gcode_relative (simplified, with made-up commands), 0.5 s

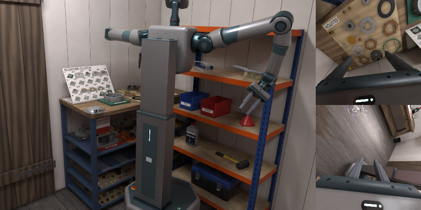R 17 -529 1027, -64 30 -71, -31 74 60, 42. L 459 522 1124, 17 25 -95, -86 51 -1, 128. Base. Camera -1505 -943 1470, 80 54 -28, 57 -82 4

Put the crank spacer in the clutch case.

T1 G91 G1 X0.3 Y-0.3 Z-0.2 A0.0 B0.0 C0.0 S42.6
T2 G91 G1 X-29.7 Y-64.8 Z61.0 A0.4 B1.7 C28.6 S128.0
